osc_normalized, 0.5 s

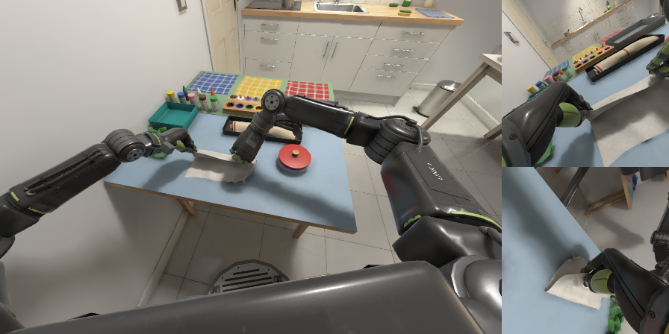R 481 -38 63, 36 28 -89, -83 53 -17, 0, tips 13 56 119, 23 53 126, 3 46 125, -13 47 121, -27 49 109. L 545 144 66, 14 -30 -94, -89 38 -25, 0, tips 12 -48 123, 22 -50 126, 2 -50 127, -13 -47 122, -28 -49 109. Base. Camera 97 -10 517, 60 -9 -79, -14 -99 0

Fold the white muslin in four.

[-0.170, 0.063, -0.088, -0.062, -0.100, 0.164, 1.00, 0.000, 0.000, 0.000, 0.000, 0.000, 0.000, 0.000, 0.000, 0.000, 0.000, 0.000, 0.000, 0.000, 0.000, 0.000, -0.165, 0.062, -0.102, -0.046, -0.101, -0.027, 1.00, 0.000, 0.000, 0.000, 0.000, 0.000, 0.000, 0.000, 0.000, 0.000, 0.000, 0.000, 0.000, 0.000, 0.000, 0.000, 0.000, 0.000, 0.000]
